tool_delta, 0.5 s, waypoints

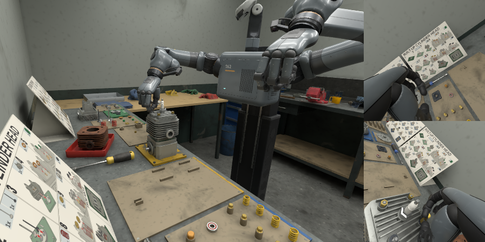R -116 200 772, 0 100 2, -41 2 -91, 0, tips 18 37 107, 25 58 109, 6 44 66, -13 41 58. L 203 61 441, 0 100 0, 77 0 64, 6, tips 17 -30 108, 25 -62 109, 6 -44 75, -13 -40 66. Base. Camera 379, 1 29 96, 100 -4 0

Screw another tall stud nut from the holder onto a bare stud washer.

R500497502498500592501t501507497i499490495m500501498r500500499 L500500500500500500499t500500500i500501500m500501500r500500499 B500500500
